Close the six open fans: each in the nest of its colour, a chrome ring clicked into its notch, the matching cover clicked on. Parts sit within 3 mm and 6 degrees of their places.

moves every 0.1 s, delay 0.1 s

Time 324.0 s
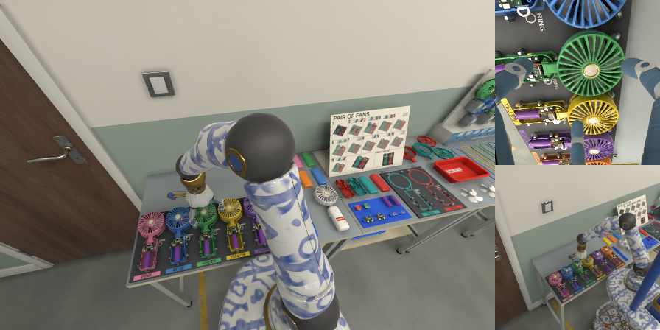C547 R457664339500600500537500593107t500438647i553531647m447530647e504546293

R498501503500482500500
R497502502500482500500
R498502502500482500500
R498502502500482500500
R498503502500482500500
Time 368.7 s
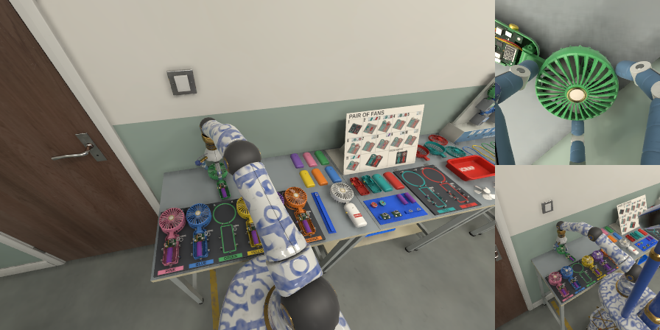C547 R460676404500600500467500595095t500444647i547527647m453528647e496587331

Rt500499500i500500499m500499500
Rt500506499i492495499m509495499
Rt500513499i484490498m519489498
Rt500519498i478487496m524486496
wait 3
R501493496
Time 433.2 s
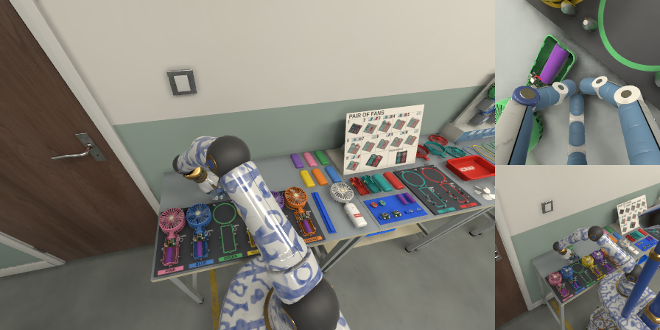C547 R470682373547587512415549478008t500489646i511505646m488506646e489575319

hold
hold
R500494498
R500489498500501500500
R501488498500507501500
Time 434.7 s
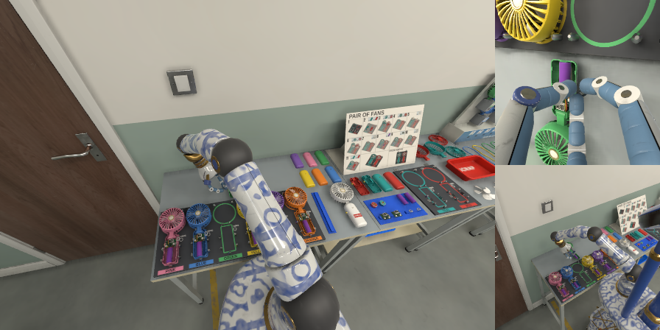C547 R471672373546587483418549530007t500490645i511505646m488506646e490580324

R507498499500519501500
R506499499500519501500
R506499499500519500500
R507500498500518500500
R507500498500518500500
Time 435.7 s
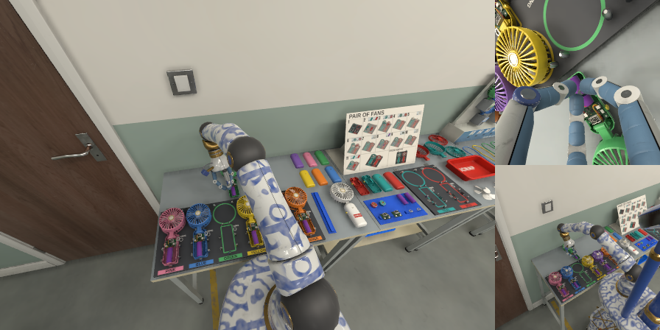C547 R476671373523587457458549576007t500490645i511505646m488506646e499584330

R507501498501518501500
R507500498501519501500
R506500498500519500500
R507501498500518500500
R507501498500519500500
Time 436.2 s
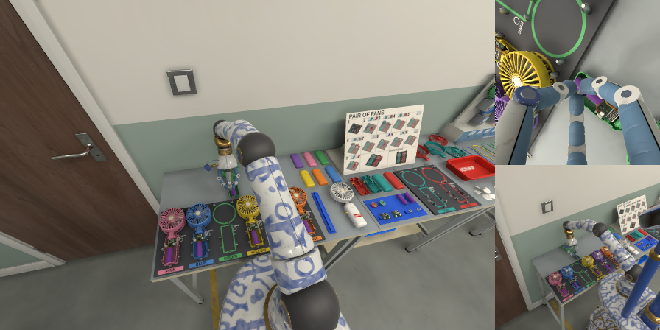C547 R478671374507587452488549586007t500490645i511505646m488506646e505582332

R507500498500519501500
R506500498501518501500
R507500498501519500500
R507501498500519500500
R507500499500519501500
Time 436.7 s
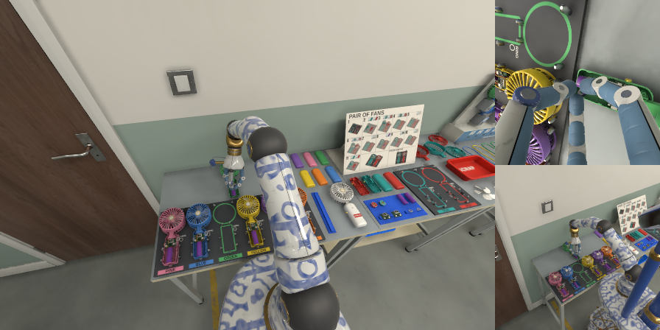C547 R481671374490587452519549585007t500490645i511505646m488506646e511577331

R506500498500519501500
R506500498501519500500
R506501498501519500500
R507500498500519501500
R507500498500518501500
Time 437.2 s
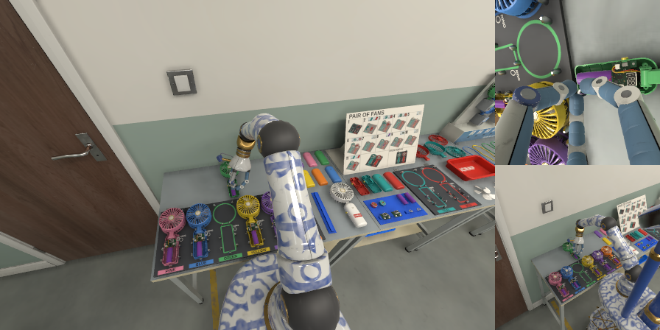C547 R483671374474588459548548573007t500490645i511505646m488506646e517571328

R506500499500518500500
R506501499500519500500
R506501500501519500500
R506501500501519500500
R505501501501519501500
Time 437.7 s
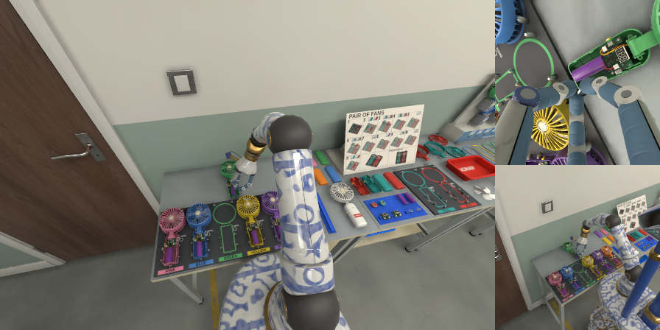C547 R486671375461587471570549552007t500490645i511505646m488506646e522565325

R505501502500519501500
R504501503500519500500
R502502506501517500500
R500505516501513500500
R498507525500508500500
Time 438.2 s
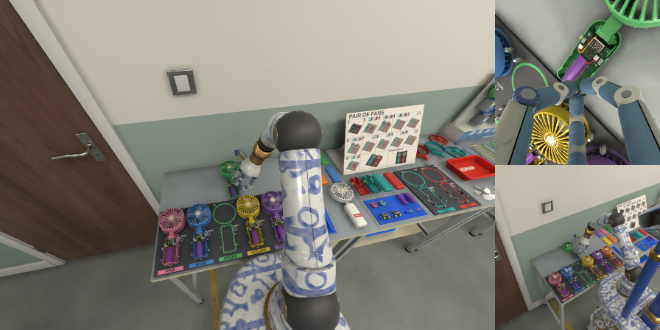C547 R488672378453587486584549525007t500490645i511505646m488506646e524561322

R497507525500504500500
R498505518
R499503508
hold
R500500499
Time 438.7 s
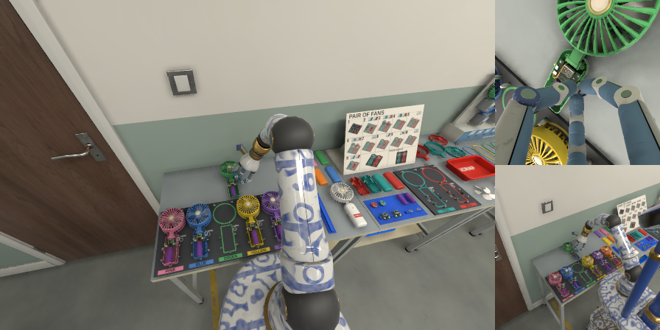C547 R487674389452587490585549518007t500490645i511505646m488506646e523568327

hold
hold
R497503501
R495506504
R495506502
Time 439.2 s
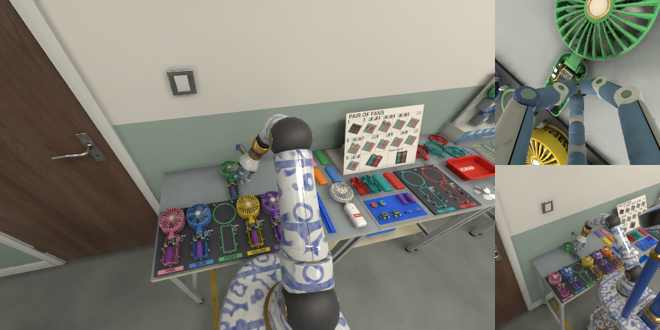C547 R486675390452587490585549518007t500490645i511505646m488506646e523569328

R497505499
R498503498
R498502498
R499502498
R500502498
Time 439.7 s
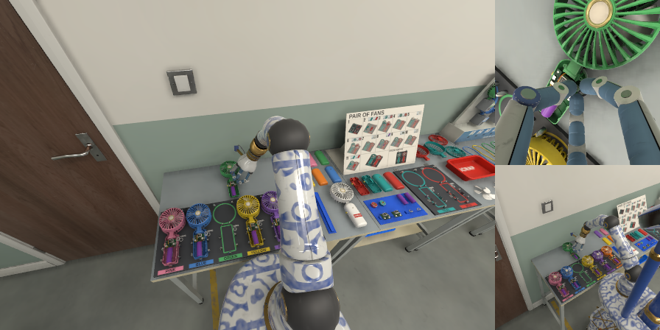C547 R484677390452587490585549518007t500490645i511505646m488506646e522570329

hold
hold
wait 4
Rt500498500i499500499m502500499
Rt500495501i501502500m499502500
Rt500494501i503503500m498503500
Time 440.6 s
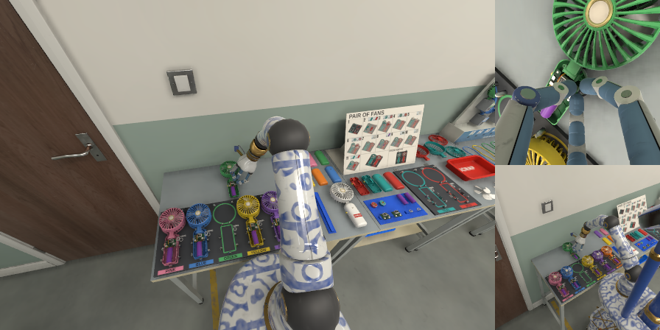C547 R484678390452587490585549518008t500489645i511505646m488506646e522571329

Rt500495501i503503501m497503500
hold
hold
hold
hold
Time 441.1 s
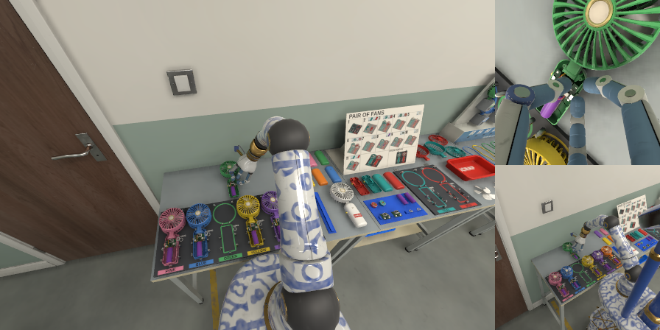C547 R484678390452587490585549518017t500484647i514508647m486509646e522571329

hold
R500494498
R500487498
R501477498
R501472498
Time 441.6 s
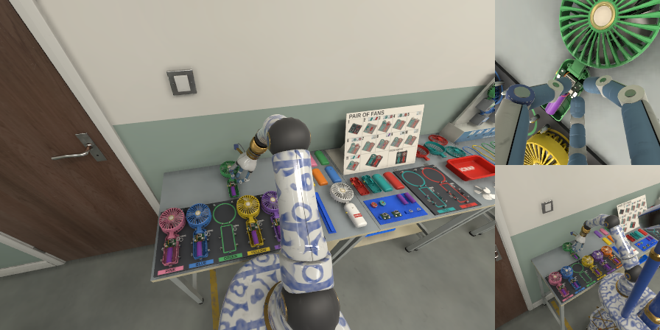C547 R484674390452587490585549518017t500484647i514508647m485509646e522569328

R500475499
R500482499500500499500
R500491498501500493500
R499496498503500487500
R497498498504500484500
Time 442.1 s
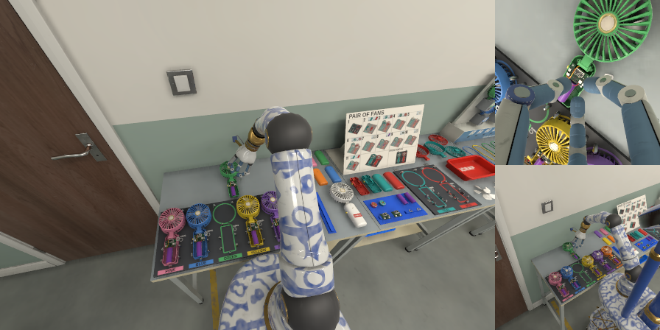C547 R484664390456589491587545519017t500484647i514508647m485509646e520563323

R498498498504500484500
R498498498503500484500
R498499498503500483500
R498499498504500483500
R499499499504500485500
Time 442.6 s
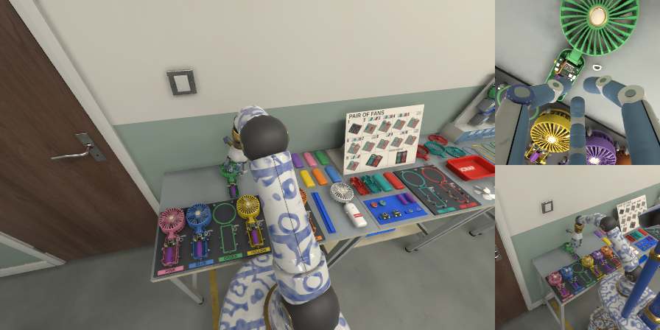C547 R484663390488599497597512521017t500484647i514508647m485509646e507561317

R499499499503500490500
hold
hold
hold
R497502504
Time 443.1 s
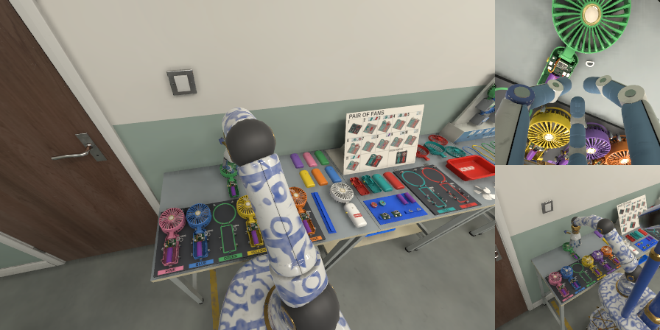C547 R484663390500600501598500521017t500484647i514508647m485509646e501562315

R494503510
R492503515500496500500
R491503515500492500500t500497500i503501500m498501500
R494503510500487500500t500491500i508504500m493504500
R496502505500484500500t500486500i512507500m488507500
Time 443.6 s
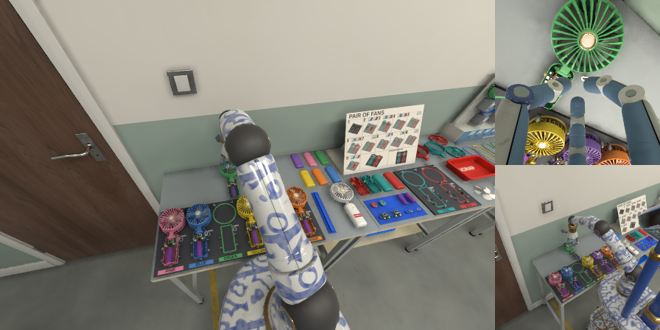C547 R480664397500600500596500529019t500482647i515509647m485509646e499567319

R498501503500482500500t500483500i515509500m485509500
R498501502500482500500t500482500i516510500m483509500
R499501502500482500500t500482500i517510500m483509500
R498501502500482500500t500482500i517510500m483510500
R499501502500482500500t500482500i517510500m483510500
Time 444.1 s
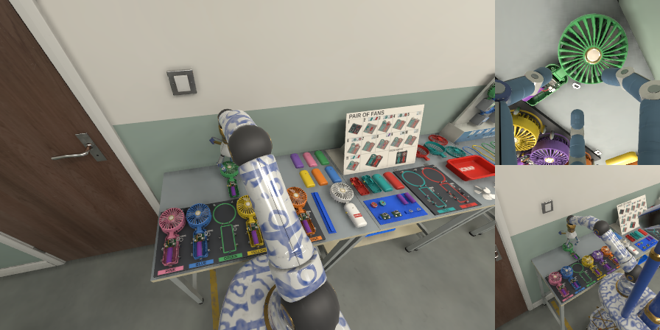C547 R479665400500600499580500559069t500457647i536521647m464521646e500570323

R499502502500482500500t500484500i515508500m486509500
R499502502500482500500
R498502501500483500500m495503500
R498501501500483500500
R498501501500482500500
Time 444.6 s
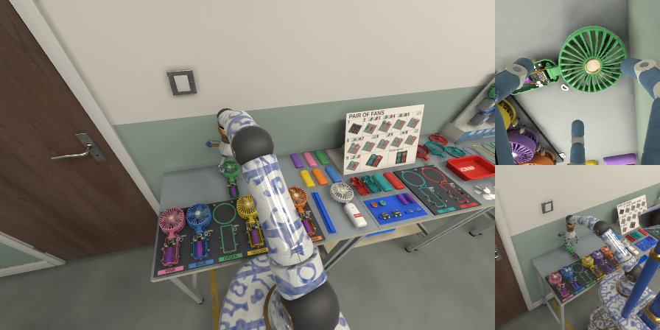C547 R478665402500600499556501583106t500439647i553530647m448531647e502573325

R499501502500482500500
R499501502500482500500
R499502501500482500500
R498502501500482500500
R499502501500483500500
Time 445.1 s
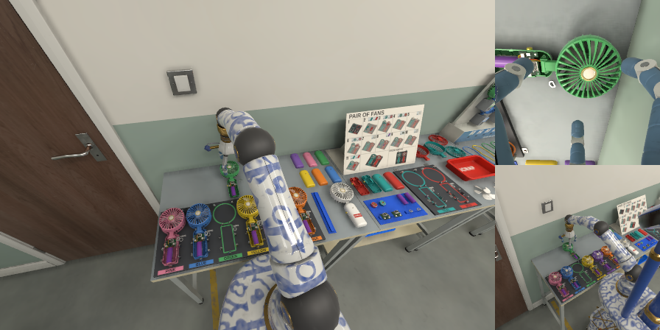C547 R476666404500600499525501597107t500438647i553530647m447531647e503575327

R499502501500483500500
R498502501500482500500
R499503501500482499500
R499504500500483500500
R500506499500484500500
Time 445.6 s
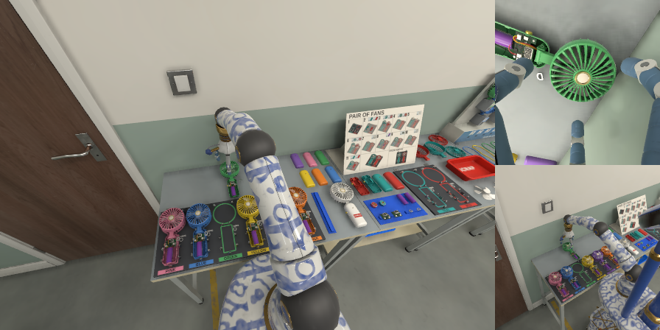C547 R475667406500600499491501600107t500438647i553530647m447531647e504578329

R501504498501490500500
hold
R501500497500500500500
hold
hold
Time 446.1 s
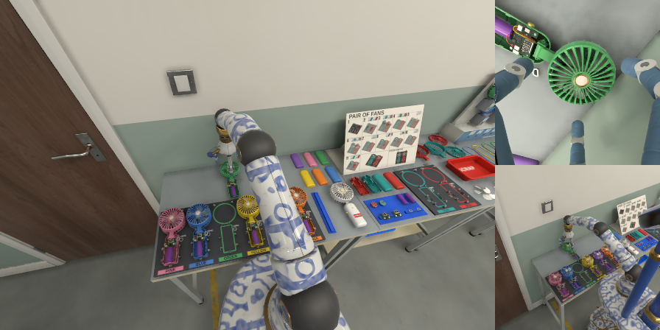C547 R475668406500600499479501598107t500438647i553530647m447531647e504579330

R500504499
R499509501
R498514501
R499516499
R500514498
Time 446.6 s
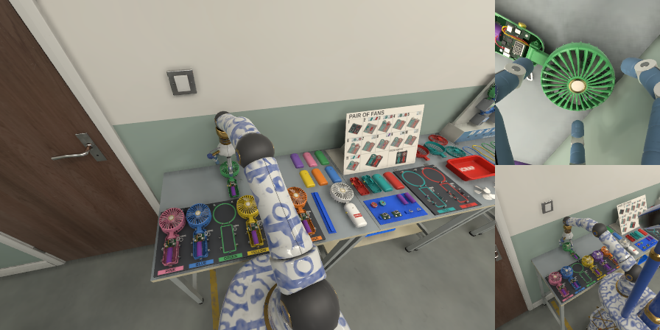C547 R474673407500600499479501598107t500438647i553530647m447531647e504582332

R501511497
R501505497
hold
Rt500504500i498499500m502499500
Rt500507500i496498500m504497500
Rt500506500
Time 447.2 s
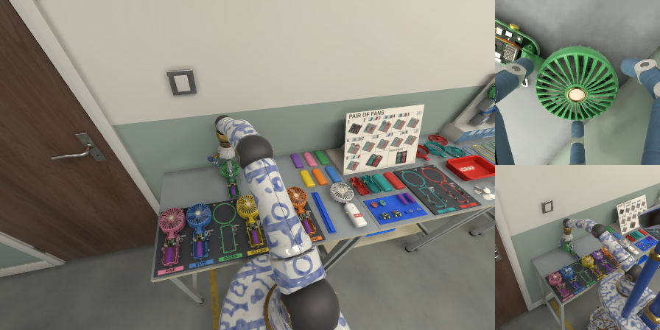C547 R474676408500600499480501598105t500440647i553530647m448531647e503584333

R501501497i496498500m504497500
Ri496498500m504498500
Ri496498500m504498500
Rt500502500i496498500m504498500
Rt500503500i496498500m499500500
Rt500499500i499500500m501499500
Rt500506500i491495500m510494500
Rt500513499i483490498m520489498
Rt500518498i477487496m524487496
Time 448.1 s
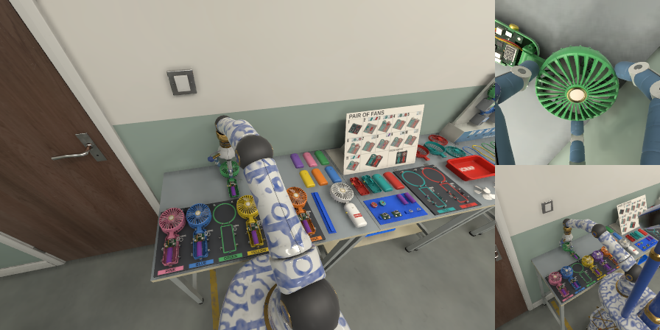C547 R474676408500600499480501598092t500445647i546526647m453527647e503585333

hold
hold
Rm522487496
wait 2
R501493497
R501484497
R501471493
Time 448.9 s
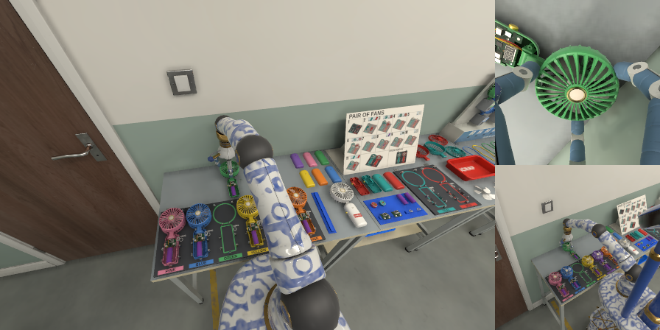C547 R474675407500600499480501598090t500446647i545526647m455526647e503584332

R500463487
R500467472
R500479456
R499489447500500500500
R499496444
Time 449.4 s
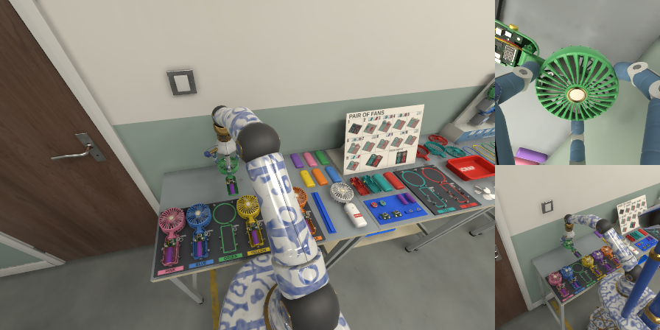C547 R474660397500600500479500598090t500446647i545526647m455526647e505567322

R499500442
R499501442499500500500
R499501443
R499502443
R499506447499500500500
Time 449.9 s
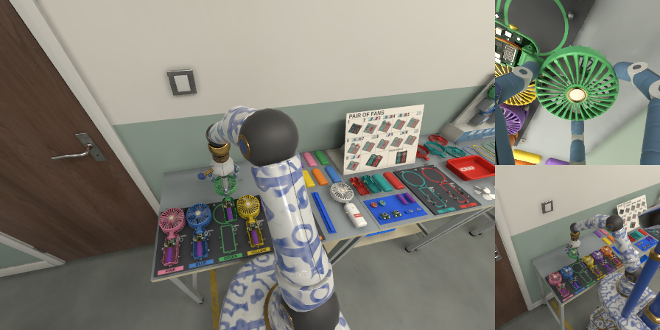C547 R474659367500600501479499598090t500446647i545526647m455526647e508550303

R499512456
R499517473
R500516489
R500511496
hold
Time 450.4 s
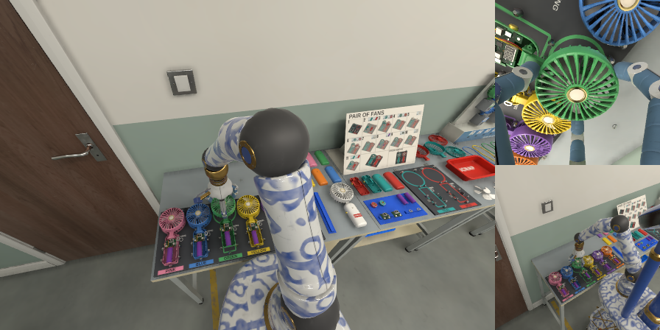C547 R473666348500600500479500598090t500446647i545526647m455526647e508546295

hold
hold
R501505499
R502510499
R501513499
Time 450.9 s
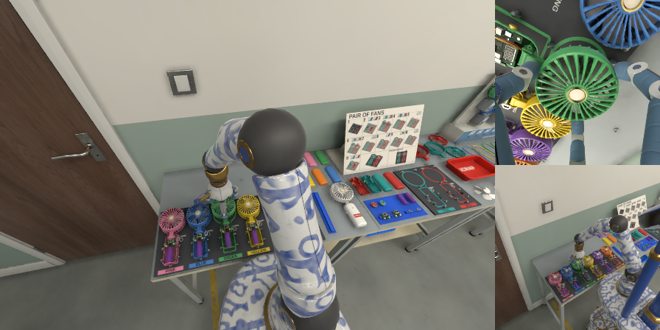C547 R473667348500600500479500598090t500446647i545526647m455526647e508546296

R501514499
R501512499m521486496
R501510498t500513499i484491498m516489498
R500505498t500504500i494497500m506496500
R500502499t500499500i501500500m500501500
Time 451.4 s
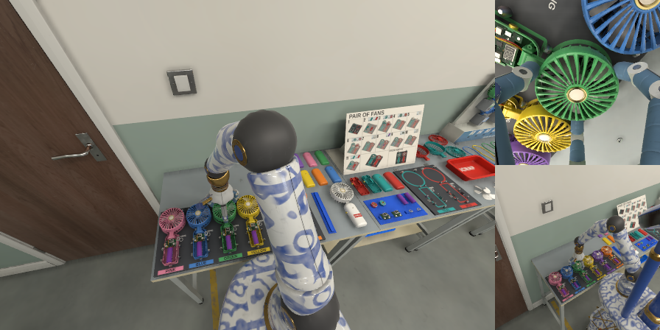C547 R474674348500600500479500598090t500446647i545526647m454526647e505549300

Rt500499500m499501500
Rt500498500i502501500m499501500
Rt500498500i502501500m498501500
Rt500495500i505503500m495503500
Rt500496500
Rt500498500m497502500
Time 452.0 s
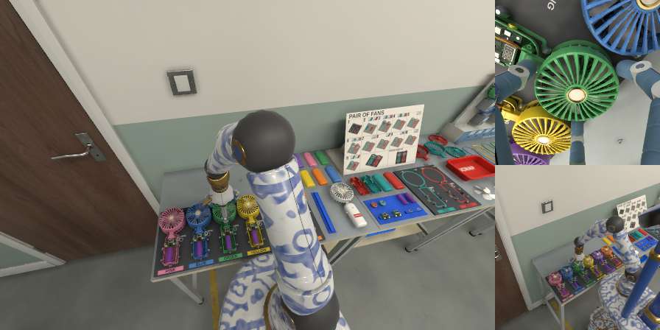C547 R474674348500600500479500598100t500441647i549528647m450528647e505549300

hold
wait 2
R501493499
R501486500500501500500
R503483506500505501500
R506486513499509502500t500505500i498499500m502499500
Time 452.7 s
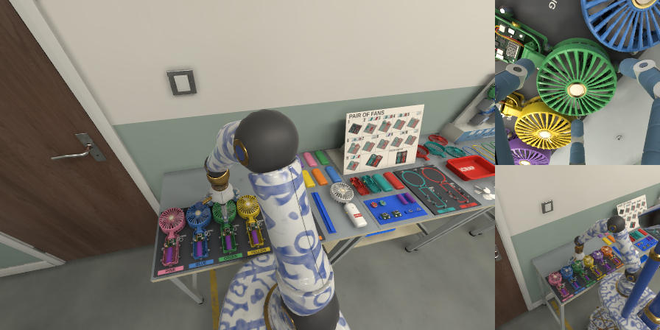C547 R474671349500600500480500598104t500440647i552530647m448530647e506548299

R507491515499513503500t500511500i493496500m507496500
R507495512499516503500t500514500i490495500m510494500
R506498510499518503500t500509500i490494500m510494500
R505499509499518504500t500505500i490494500m510494500
R505500510499518504500t500503500i490494500m510494500
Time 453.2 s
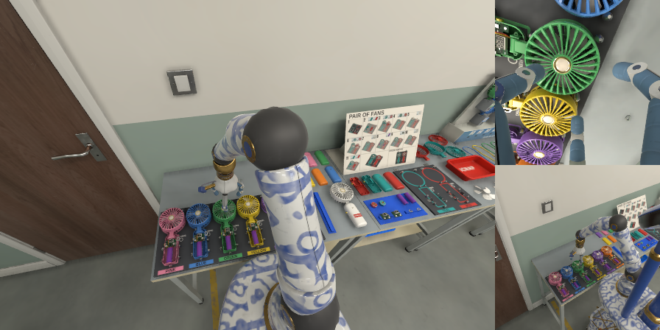C547 R477666356495600498505502600082t500452647i543525647m457525647e509547300

R505500509499517503500t500508500i489494500m511494500
R505501508499517503500t500512500i489494500m511494500
R504501508499518504500t500512500i489494500m511494500
R504500508499518504500t500512500i489494500m511494500
R505500508499518504500t500512500i489494500m511494500
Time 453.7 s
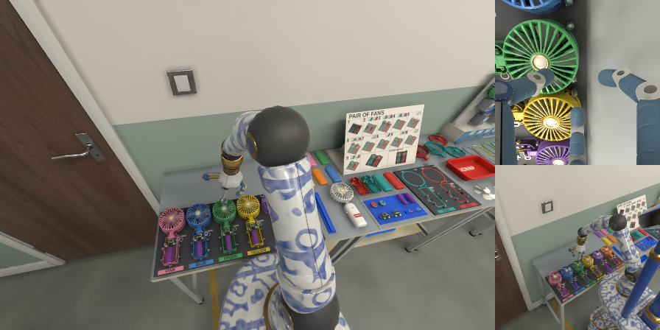C547 R479666361488599498538506592052t500464647i529517647m471516647e511548302

R505500508499518504500t500512500i489493500m511494500
R505500507499517504500t500512500i495497500m505497500
R504500507499517503500t500505500i495497500m505497500
R504501507499518503500t500505500
R504501507499518504500t500503498i493496497m507496497
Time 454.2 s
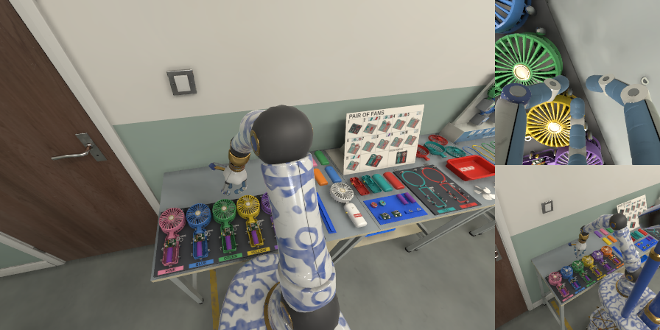C547 R481666366481598501566512575023t500481647i517510647m483510647e512549304

R505501507499518504500t500502500i498499500m502499500
R504500507499518504500t500501500
R504500507499518503500i502501501m498501501
R504500507499517503500
R504501506499517504500
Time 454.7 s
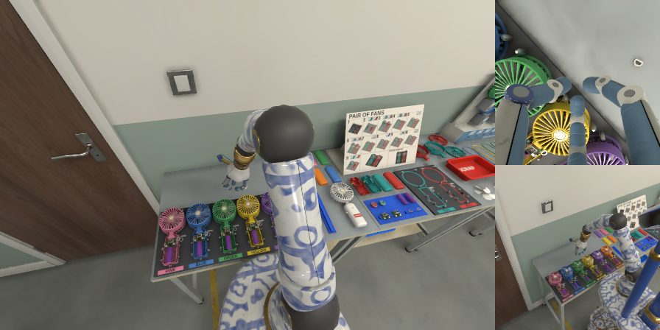C547 R483666371476597505586518548017t500483646i514508647m486508647e513549305

R504501506499518504500
R504500507499518503500
R504500507499518503500
R504500507499518504500
R504500507499518504500
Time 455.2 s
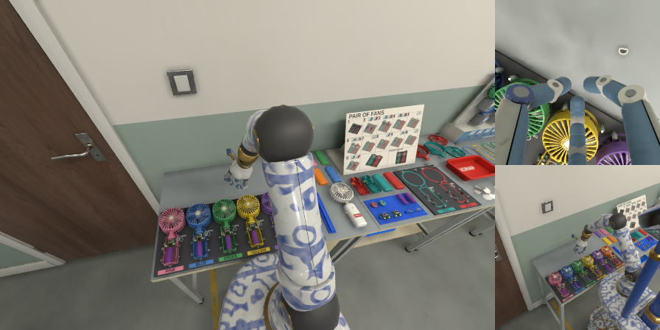C547 R484666376473596511595525516017t500483647i514508647m486508647e513550305

R504500507499517504500
R504501507499517503500
R504501507499518503500
R504501507499518504500
R504502507499518504500
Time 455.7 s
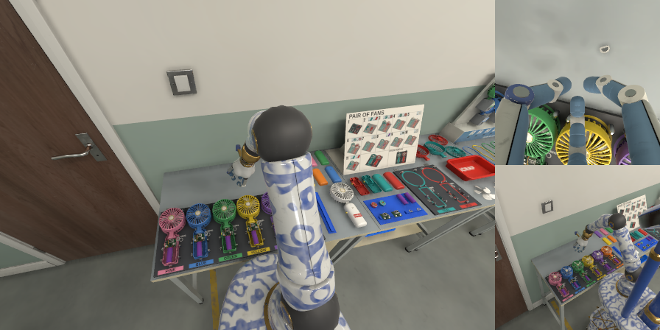C547 R486666381472594518593531483017t500483647i515508647m486508647e513550306

R505503508499518503500
R504503508499518503500
R504504507500517503500
R504505507500518504500
R503507507499518504500
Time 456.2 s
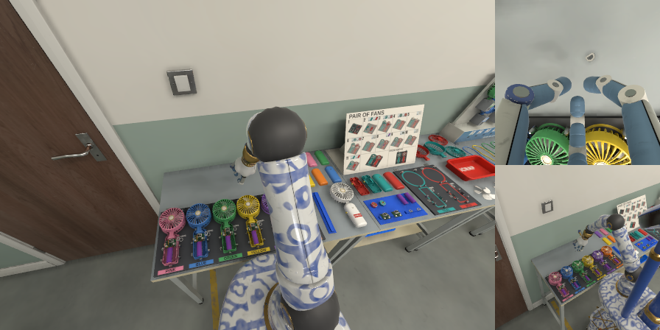C547 R489668386473593525580536452017t500483647i515508647m486508647e511552307

R503509506499518504500
R502511504499517503500
R502513501499516503500
R501514500500512502500
R501514499500507501500
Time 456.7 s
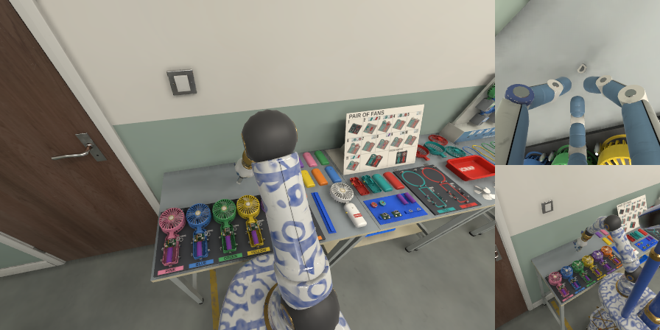C547 R490673390477592531558539428017t500483647i515508647m486508647e508554310

R500509498
hold
hold
hold
R499501504
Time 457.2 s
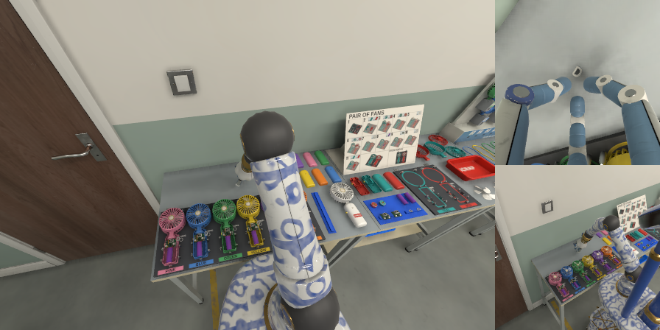C547 R490677390478592532553539425017t500483647i515508647m486508647e508556312

R498501509
R497503511
R497504512
R498506508
R500508502
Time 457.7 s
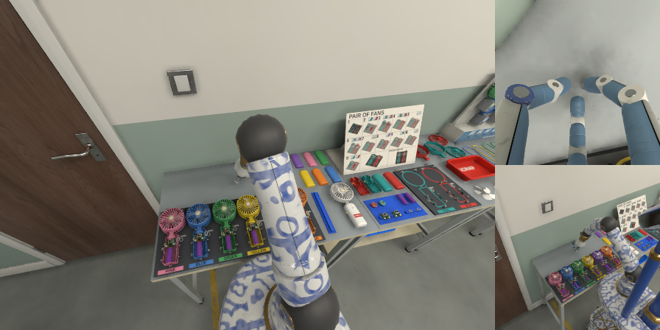C547 R488678395478592532553539424017t500483647i515508647m486508647e506559314

R501505499
hold
hold
R501501499
R501502499
R500504498
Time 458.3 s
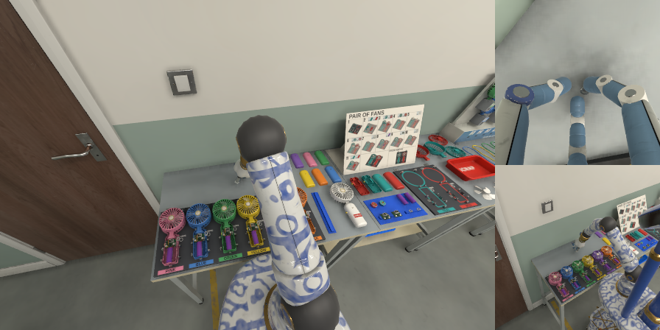C547 R488680396478592532553539425017t500483647i515508647m486508647e506561316

hold
R501502498
R501502499
hold
hold
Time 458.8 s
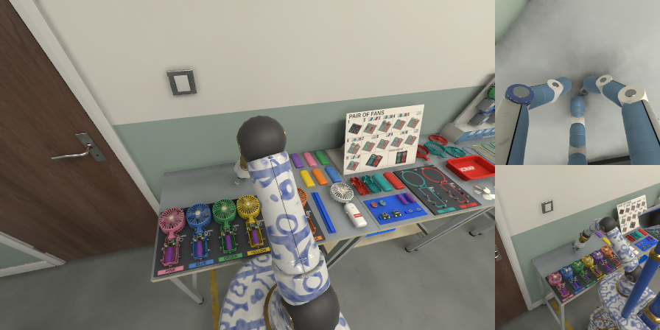C547 R488681396478592532553539425017t500483647i515508647m486508647e506561317

R501502498
hold
R501502498500501501500
hold
R500501499
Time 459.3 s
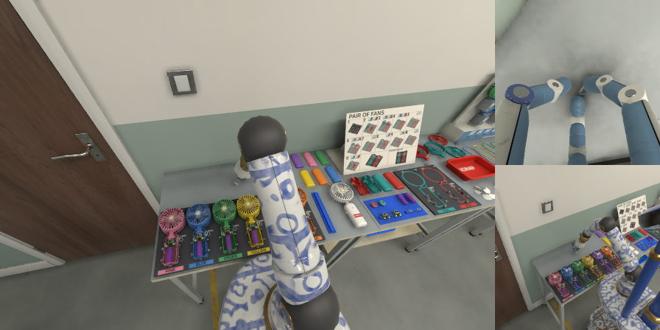C547 R488681396478592532552539424017t500483647i515508647m486508647e506561317

R500502499
hold
R501501498
hold
hold
Rm500501500
Ri500501500
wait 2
R500500498
hold
R500500498
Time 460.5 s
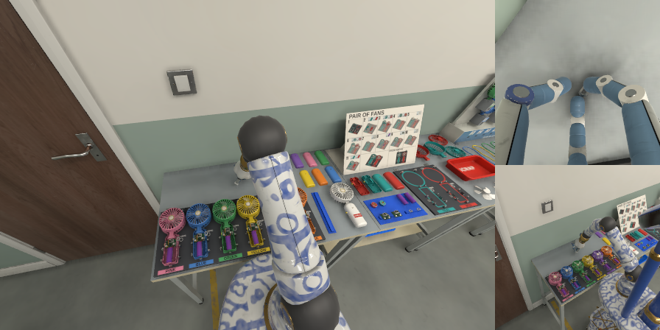C547 R488682395478592532552539424017t500483647i514508647m486508646e506561317

Rt500502500i498499500m501499500
Rt500505500i496497500m504498500
R501501499500499500500
Rt500501500i499499500m501500500
Rt500502499i497498499m503498499
R500501498
hold
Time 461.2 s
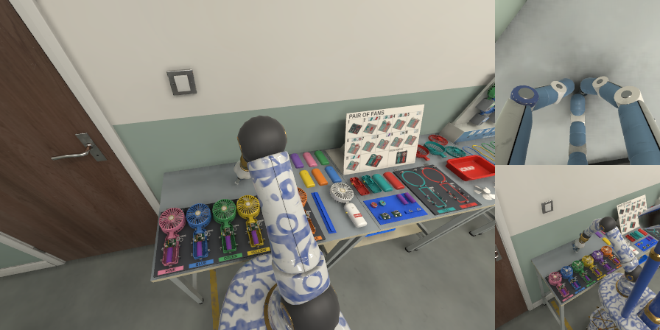C547 R488682396477592532553539424010t500487646i511506647m489507646e506562317

Ri497499499
Rt500501500
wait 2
R501495499
R501488498501499500500
R500478495501496500500
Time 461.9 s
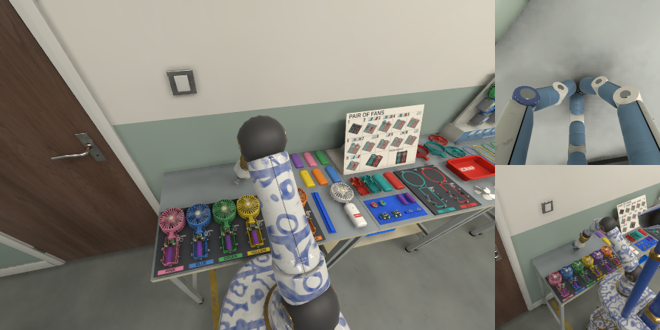C547 R488680396477592532553539425008t500489646i511505647m489506647e506561317

R500471491500492500500
R500474480500487500500
R500483469500483500500
R500491464499482500500
R500498463499482500500
